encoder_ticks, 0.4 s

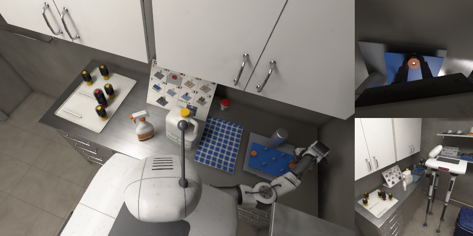R joints 78 96 -96 48 100 -90 -140, 637 -554 65, -1 1 -100, -95 -33 0, 29. Torso joints 679. Base. Camera 68 -58 1124, 51 16 -85, 35 -94 3
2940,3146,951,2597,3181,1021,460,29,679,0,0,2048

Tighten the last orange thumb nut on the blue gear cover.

2938,3159,923,2599,3208,1035,989,20,678,0,0,2048
